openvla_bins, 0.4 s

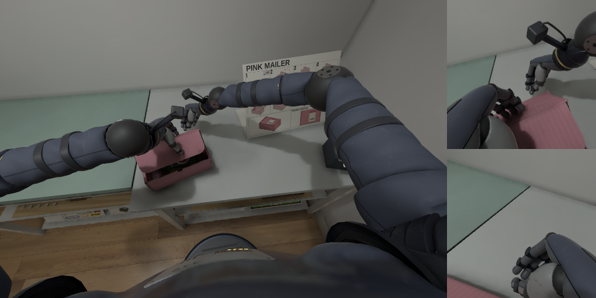R -162 -94 706, -47 74 48, -42 -67 61, 3, tips 15 38 124, 21 56 126, 4 56 125, -12 56 122, -27 58 109. L -148 -25 541, 32 42 85, 41 75 -52, 65, tips 15 -5 124, 21 -83 125, 4 -85 125, -13 -86 121, -28 -81 109. Base. Head -9 56. Camera 1411, 0 -55 -83

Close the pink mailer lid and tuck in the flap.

117 145 131 125 126 113 9 128 128 128 128 128 128 128 128 128 128 128 128 128 128 128 128 128 128 128 128 128 165 128 128 128 128 128 128 128 128 128 128 128 128 128 128 128 128 128 128 128 128
